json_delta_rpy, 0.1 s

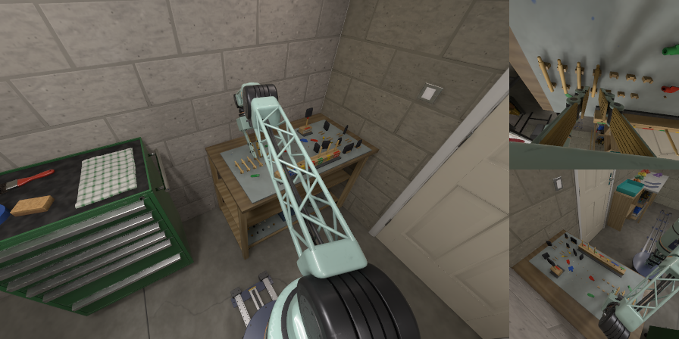R 878 -293 79, -57 0 -82, 0 -100 0, 26. Base. Camera 52 171 860, 63 -34 -70, -48 -88 0

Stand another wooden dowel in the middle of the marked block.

{"arm": {"position": {"x": 0.1, "y": 0.0, "z": -4.4}}}
